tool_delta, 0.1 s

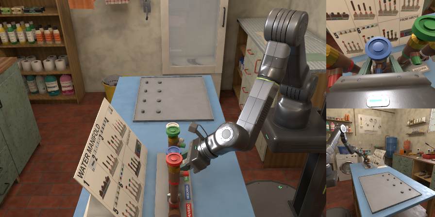R 22 656 703, -75 64 15, 20 0 98, 50. Base. Camera 791, -1 52 85, 100 3 0

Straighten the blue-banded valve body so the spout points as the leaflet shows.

R500499500500500500460 B500500500
